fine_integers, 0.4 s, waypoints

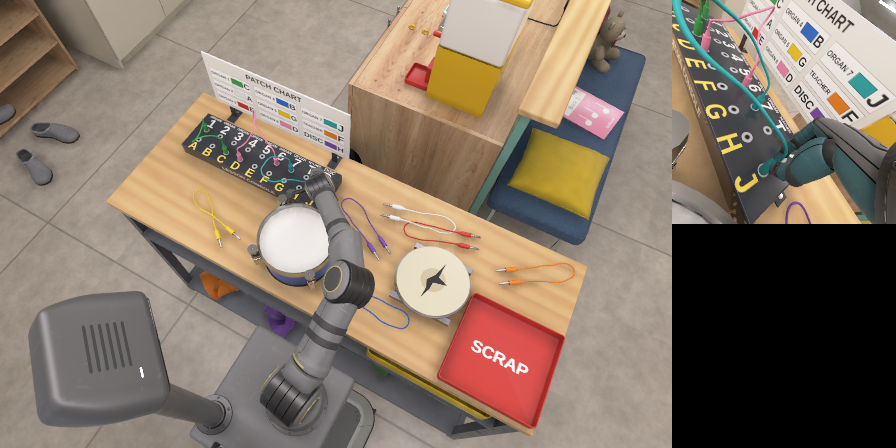R 598 264 84, -4 10 -99, 91 42 1, 0, tips 13 31 104, 14 45 105, 5 38 53. Base. Camera 8 -140 1259, 39 22 -89, 48 -88 0
59837,26402,8413,-16406,-25774,-928,0,1278,3148,10372,1400,4548,10507,544,3759,5303,0,0,0

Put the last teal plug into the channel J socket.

59659,26506,10648,-16370,-25741,-784,1321,1283,2139,10477,1240,5729,10507,544,3659,5903,-2,-4,1
